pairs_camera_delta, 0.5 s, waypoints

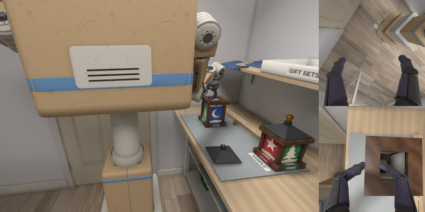R 323 -47 1086, -4 70 71, 99 -5 11, 30, tips 0 -22 145, 0 24 146. L -492 -139 753, 2 93 35, 78 21 -59, 126, tips 0 75 146, 0 -74 147. Base. Camera 543, -1 -93 -36

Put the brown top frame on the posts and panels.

R: position x=-1 y=+7 z=+3 rotation rx=+0.4 ry=-0.3 rz=-0.6 grip=-15 thumb thumb_x=+0 thumb_y=+35 thumb_z=-19 index index_x=+0 index_y=-51 index_z=-34 | L: position x=+0 y=+0 z=-1 | base forward=+0 left=+0 turn_left=+0.0
